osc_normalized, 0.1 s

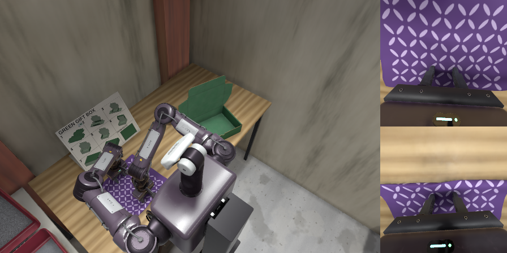R 350 12 797, 0 0 -100, -6 100 0, 44. L 544 24 794, 0 0 -100, -6 100 0, 44. Base. Camera -177 302 2073, 40 -50 -77, -77 -64 1

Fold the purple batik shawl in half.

[-0.003, 0.001, -0.006, 0.000, 0.000, 0.000, 0.19, 0.003, -0.002, -0.008, 0.000, 0.000, 0.000, 0.20, 0.000, 0.000, 0.000]
